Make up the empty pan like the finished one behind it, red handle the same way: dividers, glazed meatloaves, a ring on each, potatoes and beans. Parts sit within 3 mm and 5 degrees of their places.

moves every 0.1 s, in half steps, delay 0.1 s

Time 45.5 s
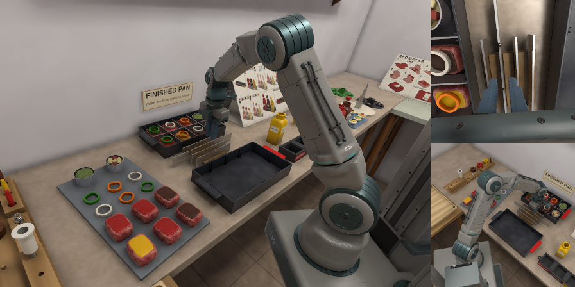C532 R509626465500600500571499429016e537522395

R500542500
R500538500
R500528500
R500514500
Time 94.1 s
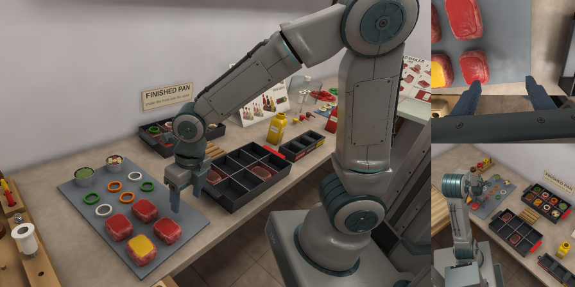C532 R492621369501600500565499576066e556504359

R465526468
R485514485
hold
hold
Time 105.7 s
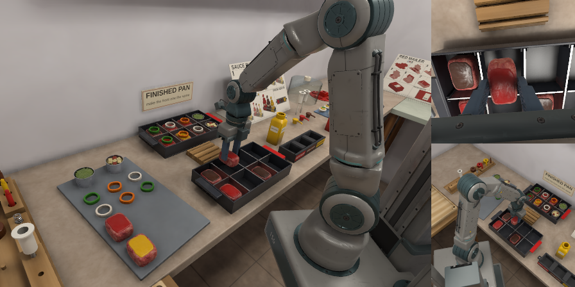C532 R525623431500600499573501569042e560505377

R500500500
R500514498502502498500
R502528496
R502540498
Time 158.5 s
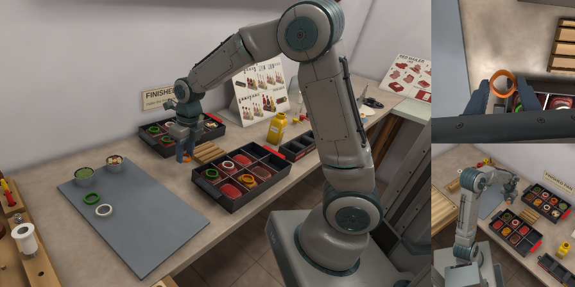C532 R491623423500600499559500581041e542512377

R602498545500510500500
R600500545500512500500
R600500543500512498500
R600500543500510498500
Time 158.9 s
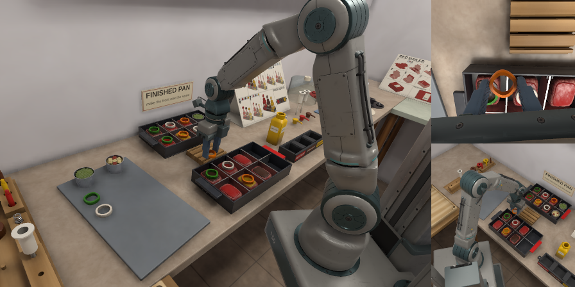C532 R511623432500600499566501576041e552508379

R600502545500510498500
R598506545500510500500
R588514538500510500500
R569522529500508500500
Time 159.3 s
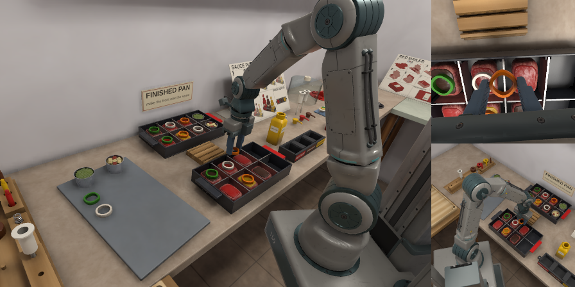C532 R532624441500600499571501571041e559506382

R541524518
R518514507500502498500
hold
hold
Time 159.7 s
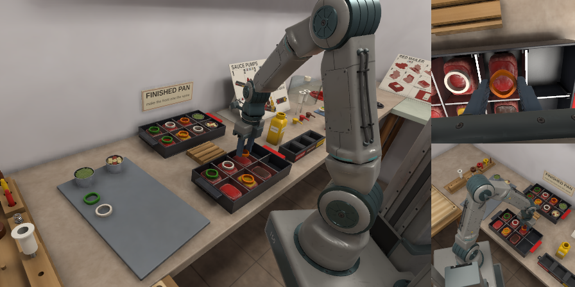C532 R539627444500600499573501568041e560507385

hold
R498514502
R500528500502502500500
R500530500
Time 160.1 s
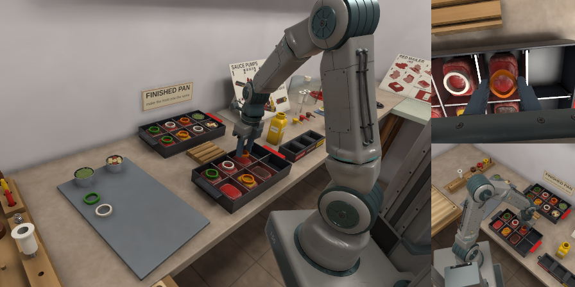C532 R539629444500600499573500568041e559507386

R500522498
R500512500
hold
R500500500
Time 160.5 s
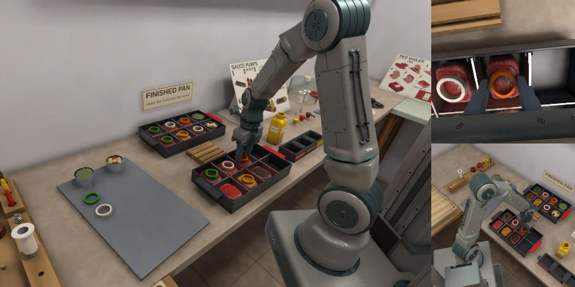C532 R539633444500600500574500568041e557509388

hold
R500500500500500500509
R500500500
hold
hold
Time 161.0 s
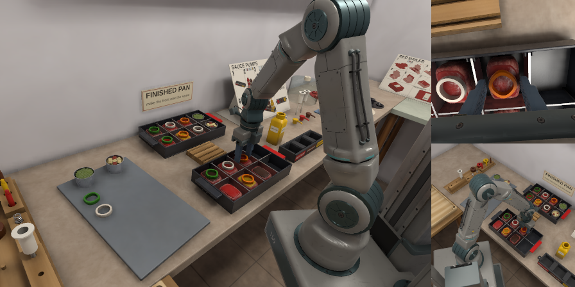C532 R539633444500600500574500568050e557509388

R500496500
R500478500
R496460498500500500507
R473446485500506500500
R443446471500510500500
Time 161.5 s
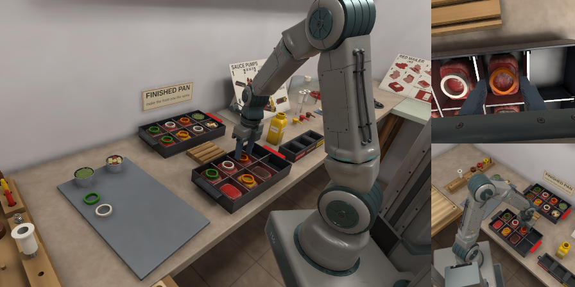C532 R539629444500600500574500568056e559507386

R418462460500512500500
R406482454500512500500
R402494449498514500500
R400498449500514500500
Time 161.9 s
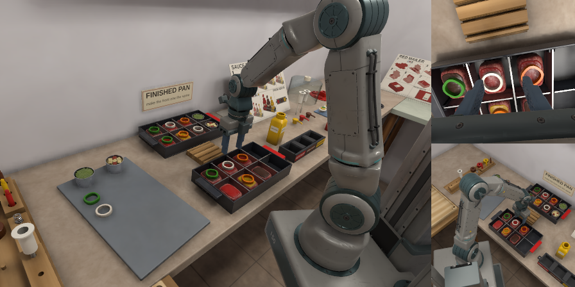C532 R524621437501600500579500562057e558506379

R400500451500514500500
R400502451500512502500
R400500451500512502500
R402500449500514500500
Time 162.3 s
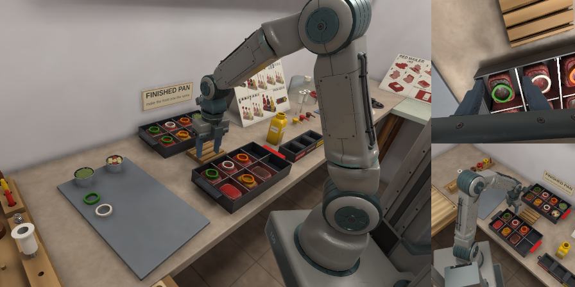C532 R504621426501600500584499554057e550508375

R402500449500514500500
R402500451500512502500
R402500451500512502500
R402500451500514500500
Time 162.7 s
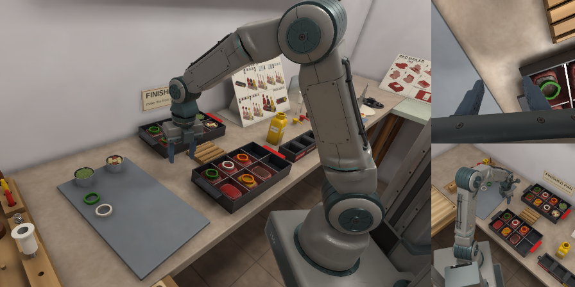C532 R483621416501600500589499545057e540512372

R400500449498514500500
R402500451498512502500
R402500451500512502500
R402500451500514500500
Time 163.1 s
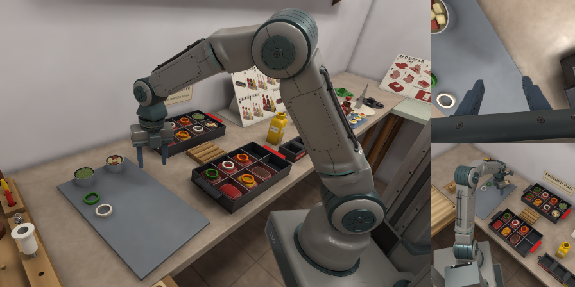C532 R463621406501600499593499537057e529519368

R402500449500514500500
R402502451500512502500
R402506451500512502500
R406512454500512500500
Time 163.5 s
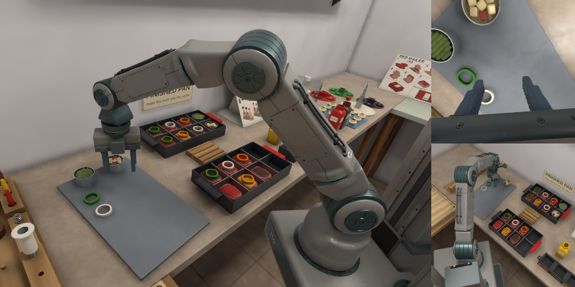C532 R443621396501600500596499527057e517529364

R426522462500512500500
R449528474500508502500
R475520487500504502500
hold
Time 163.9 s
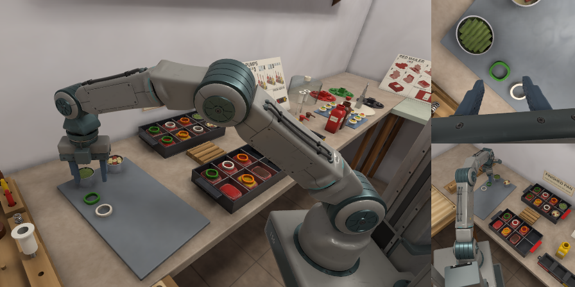C532 R427625388501600500598499520057e507541362

hold
R500498502
hold
hold
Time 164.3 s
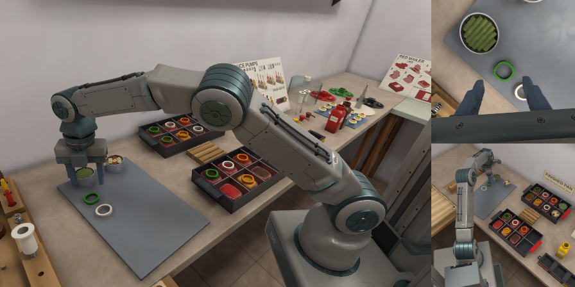C532 R426626387501600500598499519057e506543362

R504524498500500500497
R506546496500502500500
R504560496
R500554498500500500497
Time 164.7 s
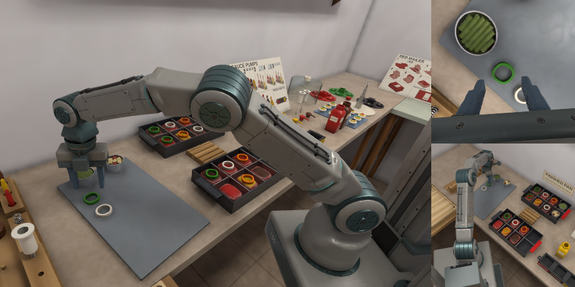C532 R426631387501600500598499519054e505544362

R500542500
R500528500500500500497
R500514500
R500508500
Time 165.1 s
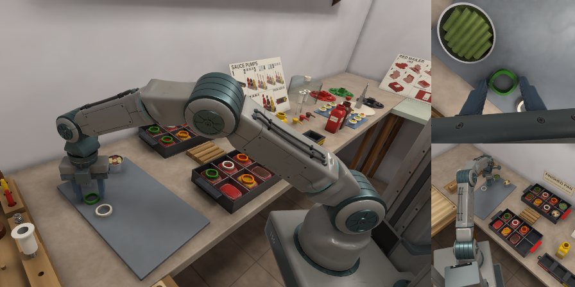C532 R426640387501600500598499519048e503547362

hold
hold
R500500500500500500497
hold
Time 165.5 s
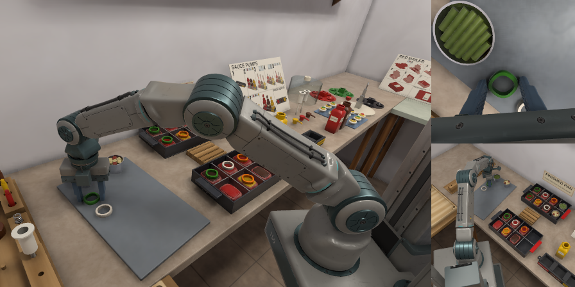C532 R426641387501600500598499519048e503548362

R500500500500500500497
hold
R500498500500500500497
hold
R500496500
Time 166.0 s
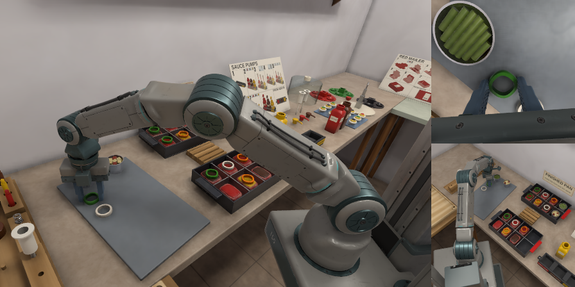C532 R426641387501600500598499519041e503548362

R500484500500500500497
R504466500
R518440503500494500500
R538422506500488500500
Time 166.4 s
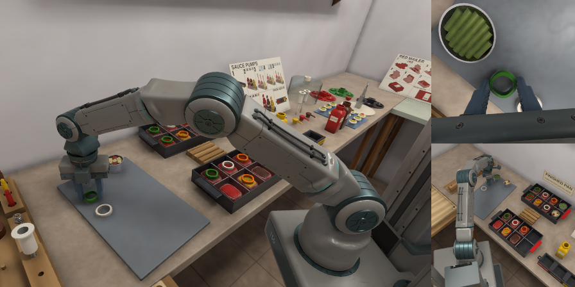C532 R426637387501600500598499519039e504546362

R566430509500484500500
R590454512500484500500
R605478515500484500500
R609490517500484500500
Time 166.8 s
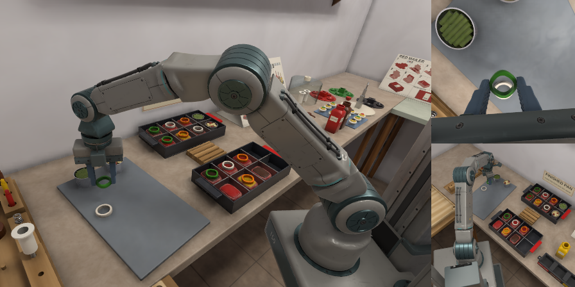C532 R439624389501600500596500528039e515531361

R611496517500482498500
R609500517500482498500
R609500515500484500500
R609500515500484500500
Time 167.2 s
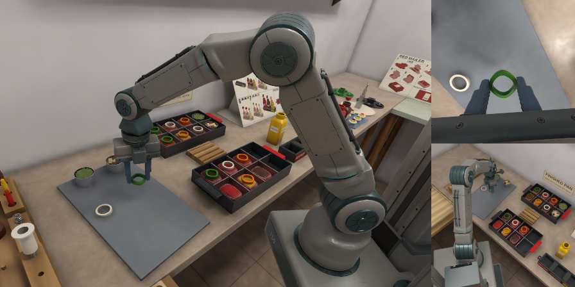C532 R462623392500600500592500540039e530517362

R611498517500484498500
R609500517500484498500
R609500515500484498500
R609500517500484498500
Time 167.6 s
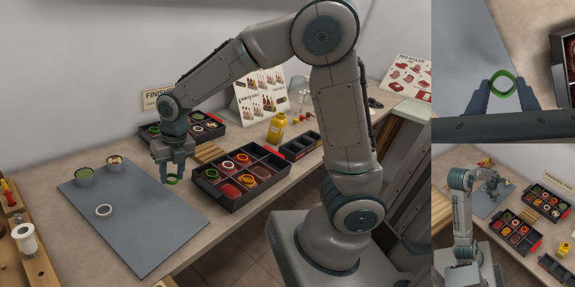C532 R484623395500600500586500550039e545509364

R609500517500484500500
R611500517500484500500
R611502515500484498500
R605508515500484498500
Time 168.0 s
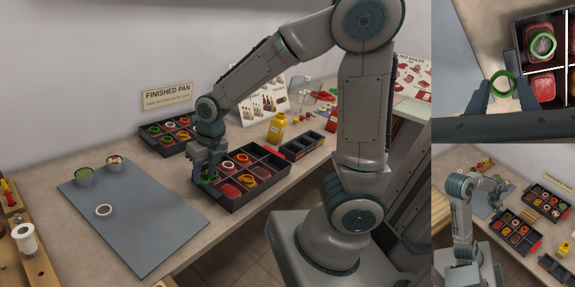C532 R507623399500600500580500560039e561503365

R583520514500488498500
R560526509500490500500
R530518505
R512506503
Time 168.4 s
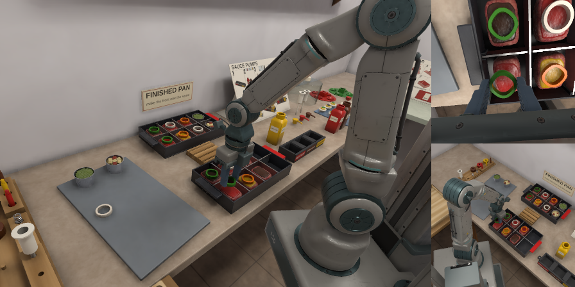C532 R525626401500600499574500568039e570501365

R502500500500500498500
hold
hold
R500516498500498500500
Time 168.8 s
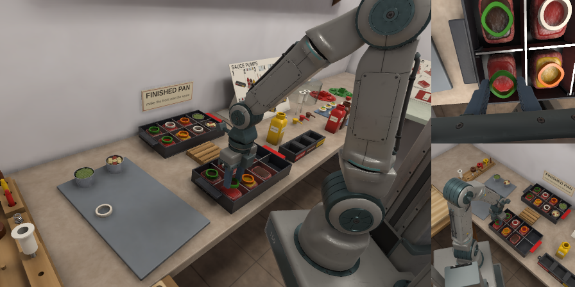C532 R527627401501600499573500568039e570501365

R500528498
R500530498
R500522500
R502512500
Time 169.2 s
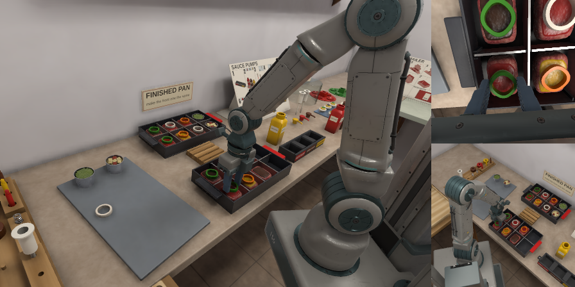C532 R527631401501600499573500569039e565502367

hold
hold
R500500500500500500511
hold
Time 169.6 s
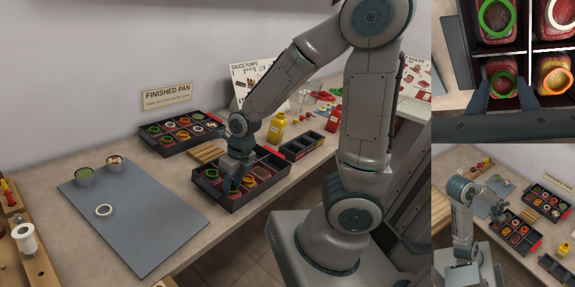C532 R527633401501600499573500569039e564502367

R500496500
R500480500
R496460498500500500507
R470446491
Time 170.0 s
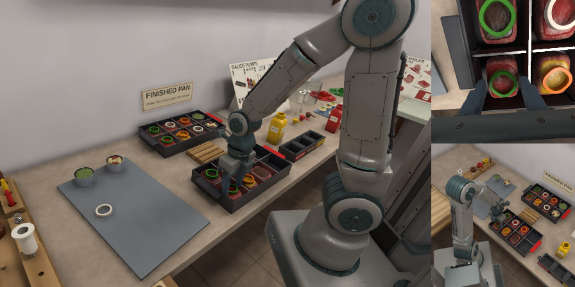C532 R527632401501600499573500569050e565502367

R439446483
R413462478
R401482473
R395494471
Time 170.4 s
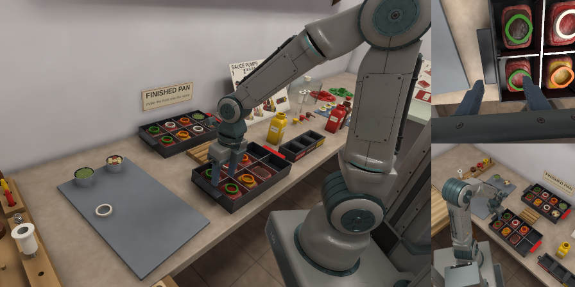C532 R516622398501600500573500569057e568501364

R393500469
R395500471
R395500471
R395500471
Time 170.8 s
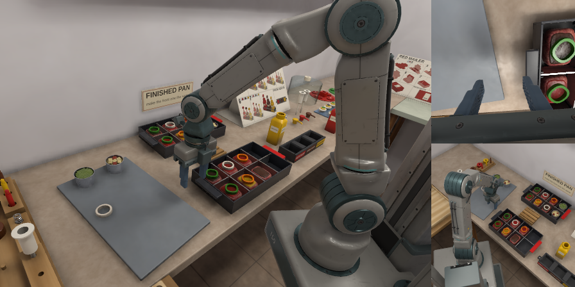C532 R494621392501600500573499569057e554505363

R395500471
R395500471
R395500471
R395500471
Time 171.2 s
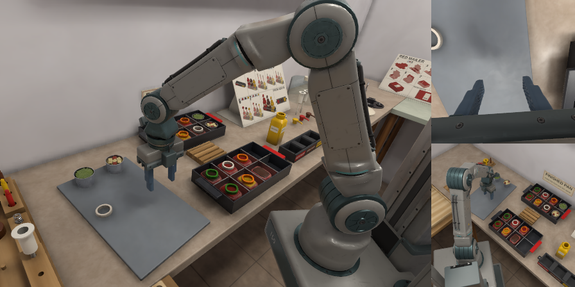C532 R473621386501600500573499569057e539511362

R395502471
R395506471
R401512473
R421522478
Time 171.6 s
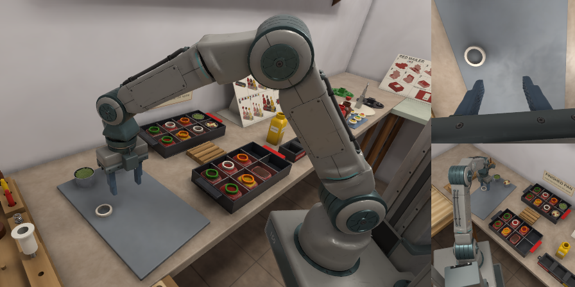C532 R451621380502600500573499569057e525521360

R445528485
R472520493
R490508498
hold
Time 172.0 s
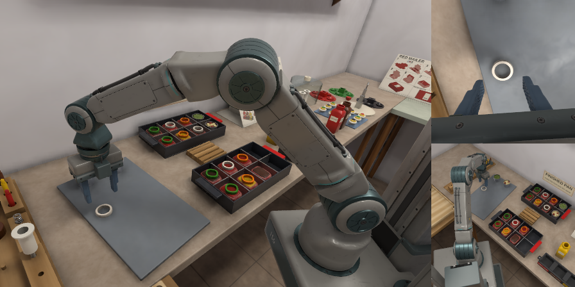C532 R438626377502600500573499569057e515530359

hold
R502524500500500500497
R504546498
R504558498500500500497
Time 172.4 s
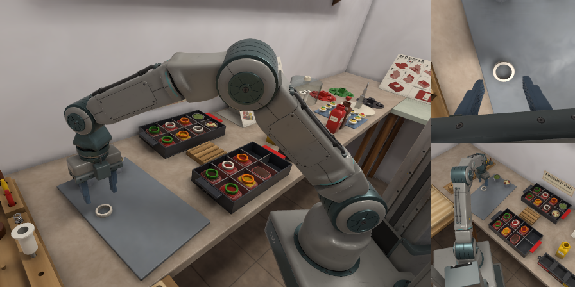C532 R438628377501600500573500569055e515531359

R502552500
R502542500500500502497
R500530500
R500514500500500500500
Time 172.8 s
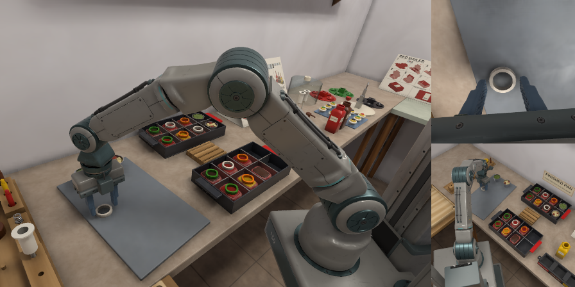C532 R439639376501600500573500569049e512534359

R500506502
hold
hold
R500500500500500500497
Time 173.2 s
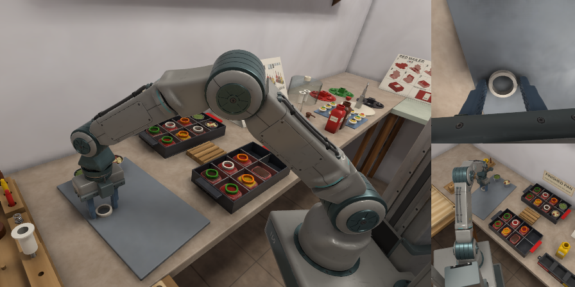C532 R439641377501600500573500569049e511535359

hold
R500500500500500500497
hold
R500500500500500500497
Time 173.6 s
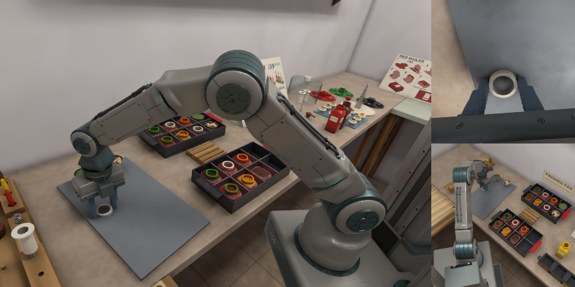C532 R439641377501600500573500569043e511535359

hold
R500498500
R502484500
R504466500500500500497
R516438507
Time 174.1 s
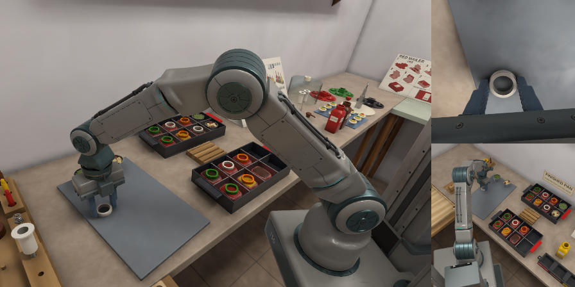C532 R439639377501600500573500569042e512535359

R535422516
R563430529
R586452538
R598478545
